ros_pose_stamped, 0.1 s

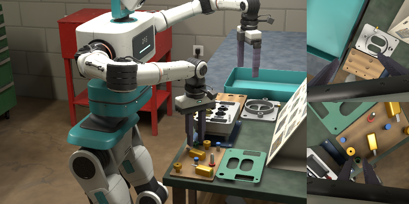R 399 -194 34, 0 0 -100, -68 -73 0, 32. L 483 261 148, 0 0 -100, 59 -81 0, 128. Base. Camera 826 -1628 794, -34 86 -38, 93 36 -4
right_pose: {position: {x: 0.3994, y: -0.1938, z: 0.0335}, orientation: {x: 0.931, y: -0.366, z: 0.001, w: 0.001}}
right_gripper: {position: 0.0318}
left_pose: {position: {x: 0.4831, y: 0.2608, z: 0.1481}, orientation: {x: 0.951, y: 0.308, z: -0.001, w: 0.000}}
left_gripper: {position: 0.1275}
base: {forward: 0.0000, left: 0.0000, turn_left: 0.000}

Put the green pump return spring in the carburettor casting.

right_pose: {position: {x: 0.3994, y: -0.1938, z: 0.0310}, orientation: {x: 0.931, y: -0.365, z: 0.001, w: 0.000}}
right_gripper: {position: 0.0000}
left_pose: {position: {x: 0.4830, y: 0.2607, z: 0.1482}, orientation: {x: 0.951, y: 0.308, z: -0.001, w: 0.000}}
base: {forward: 0.0001, left: 0.0000, turn_left: 0.000}
